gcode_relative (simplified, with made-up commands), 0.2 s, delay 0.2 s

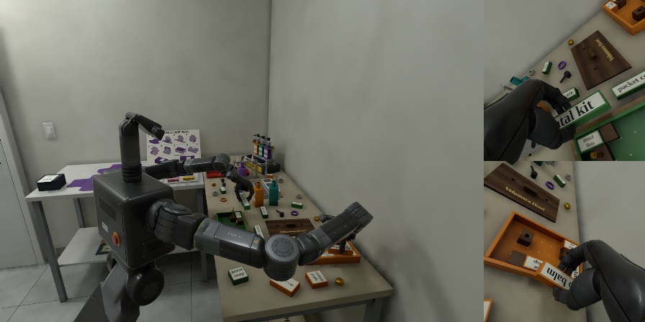R 537 -538 87, 0 -1 -100, 83 56 0, 24, tips 15 27 124, 23 66 125, 6 66 125, -10 41 57, -21 40 52. L 530 -43 121, 0 0 -100, -84 54 -1, 24, tips 15 -27 124, 24 -66 126, 6 -66 125, -10 -42 57, -21 -40 52. Base. Camera -330 -857 719, 68 66 -32, 69 -72 0

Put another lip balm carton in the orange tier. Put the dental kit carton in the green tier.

T1 G91 G1 X2.2 Y23.8 Z-11.6 A-0.1 B0.1 C4.3 S8.8
T1 M100 (little) -0.6 1.7 -1.6
T2 G91 G1 X-40.7 Y12.0 Z-2.1 A0.2 B0.1 C-0.6 S9.1
T2 M100 (little) -0.5 -1.0 -0.8
